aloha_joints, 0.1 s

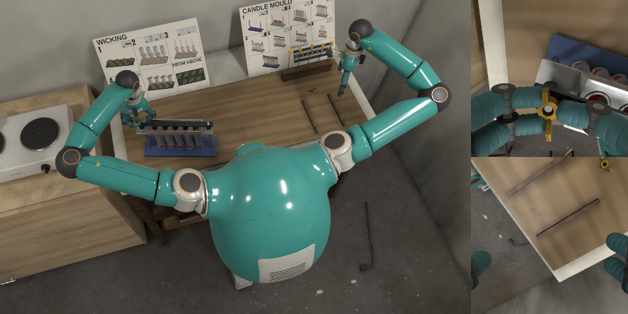R joints 86 108 -52 116 -65 100 -117, 343 -399 1114, 1 1 -100, 87 -49 1, 97, tips 0 -59 146, 12 55 146, -12 55 146. L joints 103 92 -79 114 -76 91 -48, 412 349 1051, 3 7 -100, -3 -100 -7, 6, tips 0 13 129, 12 -10 130, -12 -8 130. Torso joints 468. Base. Camera -417 200 2193, 46 -11 -88, -27 -96 -2
[1.800, 1.614, -1.385, 1.982, -1.331, 1.591, -0.845, 0.04, 0.000, 0.013, 0.129, 0.012, -0.010, 0.130, -0.012, -0.008, 0.130, 1.494, 1.886, -0.913, 2.019, -1.139, 1.737, -2.042, 0.77, 0.000, -0.059, 0.146, 0.012, 0.055, 0.146, -0.012, 0.055, 0.146, 0.468, 0.000, 0.000, 0.000]

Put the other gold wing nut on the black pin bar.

[1.799, 1.614, -1.386, 1.983, -1.332, 1.590, -0.846, 0.00, 0.000, 0.009, 0.127, 0.012, -0.006, 0.128, -0.012, -0.006, 0.129, 1.478, 1.848, -0.922, 1.998, -1.170, 1.723, -2.082, 0.64, 0.000, -0.053, 0.146, 0.012, 0.043, 0.145, -0.012, 0.042, 0.145, 0.468, 0.000, 0.000, 0.000]
